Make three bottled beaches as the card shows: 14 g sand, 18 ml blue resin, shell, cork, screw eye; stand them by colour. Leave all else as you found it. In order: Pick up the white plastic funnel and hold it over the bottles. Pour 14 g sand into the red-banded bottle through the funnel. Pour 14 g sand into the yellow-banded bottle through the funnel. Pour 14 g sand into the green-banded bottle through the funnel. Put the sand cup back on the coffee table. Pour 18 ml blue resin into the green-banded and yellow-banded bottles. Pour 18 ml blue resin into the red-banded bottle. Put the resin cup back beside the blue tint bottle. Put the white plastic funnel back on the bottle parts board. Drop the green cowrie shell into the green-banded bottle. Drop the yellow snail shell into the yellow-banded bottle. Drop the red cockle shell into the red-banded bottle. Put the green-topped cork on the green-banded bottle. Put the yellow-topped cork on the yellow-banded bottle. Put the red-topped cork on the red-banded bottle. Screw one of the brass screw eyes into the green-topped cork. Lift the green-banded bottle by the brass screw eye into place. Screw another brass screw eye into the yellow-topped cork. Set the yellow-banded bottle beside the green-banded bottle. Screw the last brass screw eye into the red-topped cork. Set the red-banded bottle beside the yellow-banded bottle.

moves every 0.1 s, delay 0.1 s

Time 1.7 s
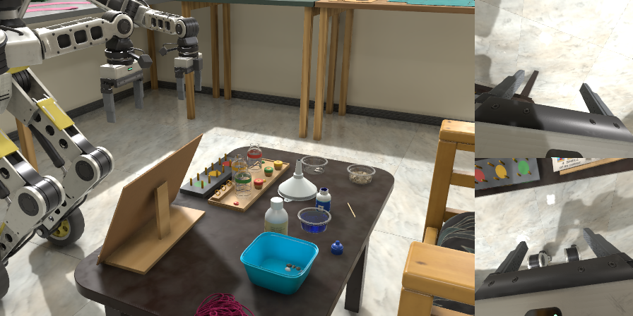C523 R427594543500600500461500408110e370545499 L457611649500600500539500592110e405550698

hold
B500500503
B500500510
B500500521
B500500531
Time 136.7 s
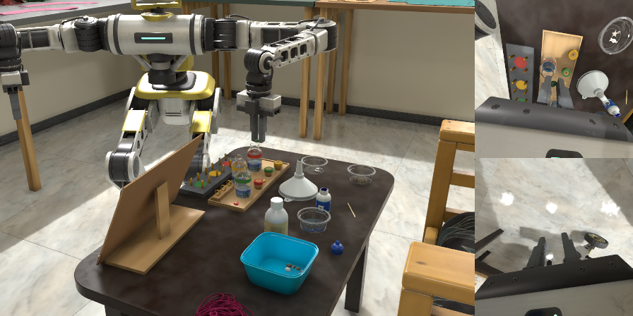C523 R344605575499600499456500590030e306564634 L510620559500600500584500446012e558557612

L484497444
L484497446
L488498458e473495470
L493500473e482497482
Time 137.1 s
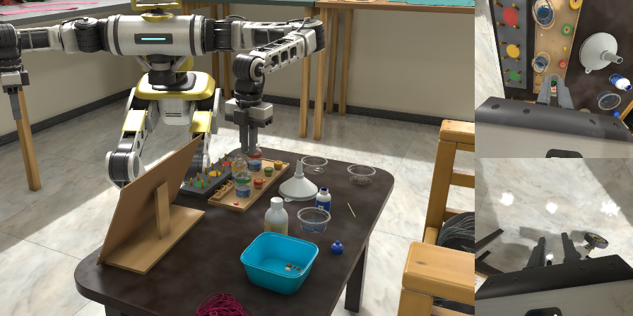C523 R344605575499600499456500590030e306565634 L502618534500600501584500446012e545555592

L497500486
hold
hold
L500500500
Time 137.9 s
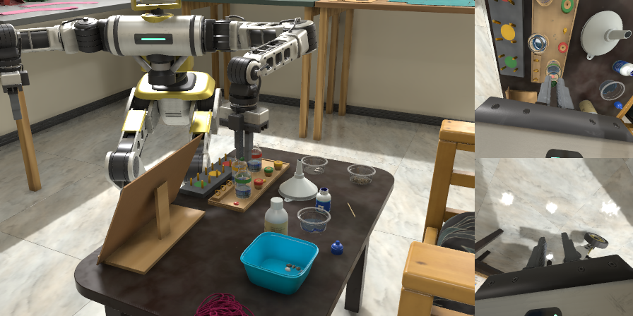C523 R344605575499600499456500590030e306565634 L500618527500600500584500446012e540554587

L501511501
L501510501
L500506500
hold
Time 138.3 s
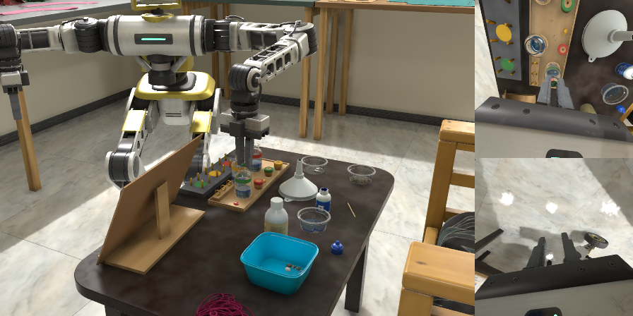C523 R344605575499600500456500590030e306565634 L501622527500600500584500446012e540556587

L499501500500500500508
hold
L500500500
hold
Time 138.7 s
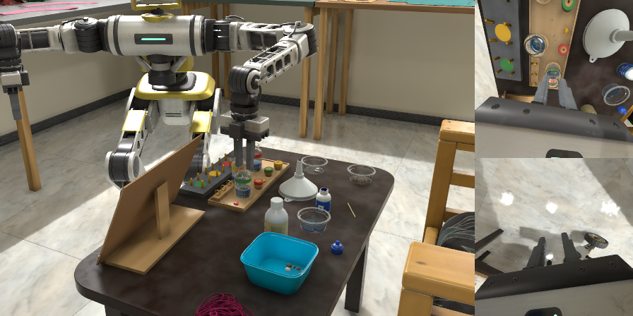C523 R344605575499600500456500590030e306565634 L500623527500600500584500446020e540557587

hold
hold
hold
hold
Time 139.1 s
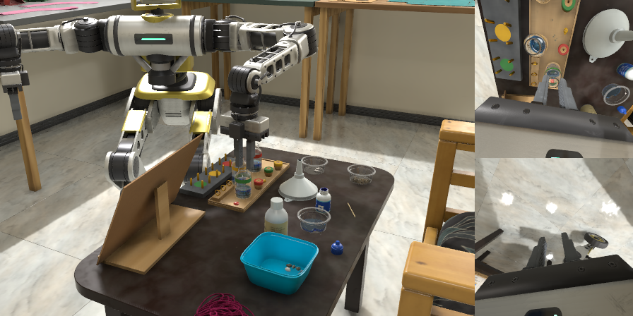C523 R344605575499600500456500590030e306565634 L501623527500600500584500446020e540556587

hold
hold
hold
hold
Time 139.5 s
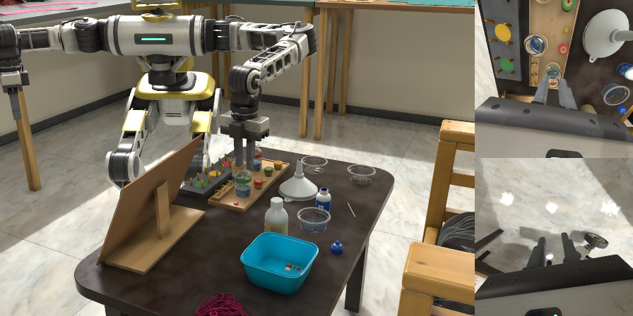C523 R344605575499600500456500590030e306565634 L501623527500600500584500446020e540556587

hold
hold
hold
hold
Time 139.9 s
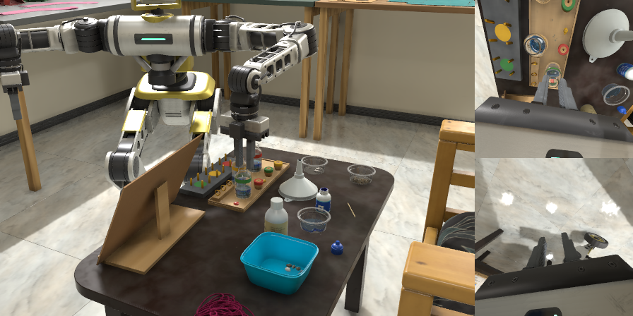C523 R344605575499600500456500590030e306565634 L501623527500600500584500446020e540556587

L500499500
L500492501500502500500
L502486503500506500500
L506489509500519500500
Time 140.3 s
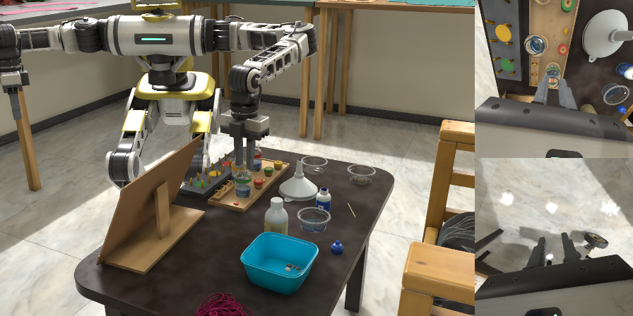C523 R344605575499600500456500590030e306565634 L501622528500600500584500445020e540556587

L511495515500533500503
L514499517500539500500e514498515
L514500517500540500500
L514501518500541500500
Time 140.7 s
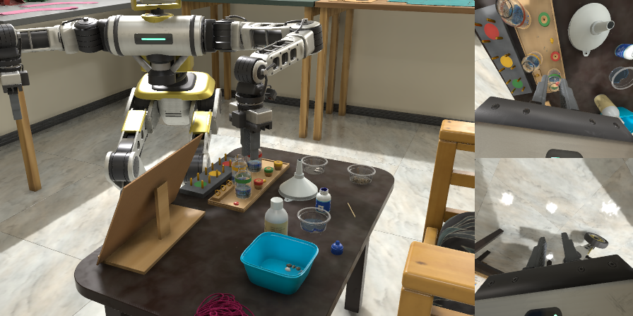C523 R344605575499600500456500590030e306565634 L505619533500600500553500415023e545555592

L514501518500541500500
L513501518500540500500
L513501517501538499500
L510501513501530499500
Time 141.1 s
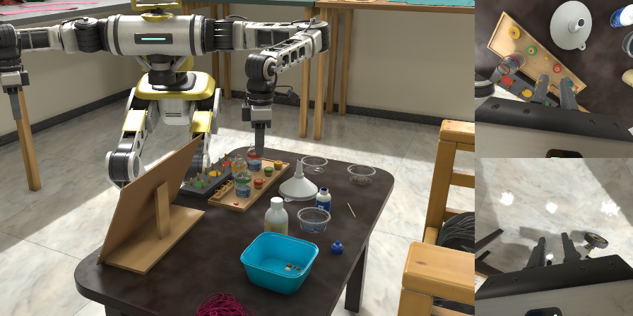C523 R344605575499600500456500590030e306565634 L511619541500600499494499400023e552557600

L507500509500520500500e505498509
L503500505500510500500
L501500501500503500500
hold
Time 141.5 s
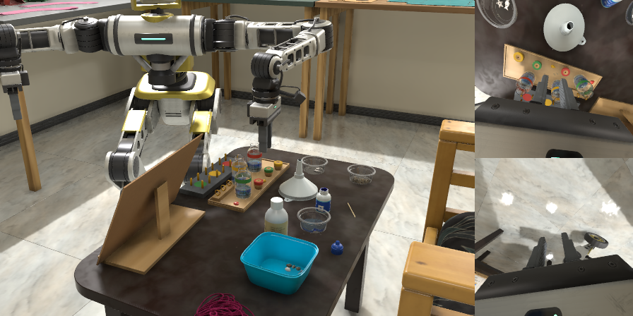C523 R344605575499600499456500590030e306565634 L514619545500600500462500408023e554556605

hold
hold
hold
hold
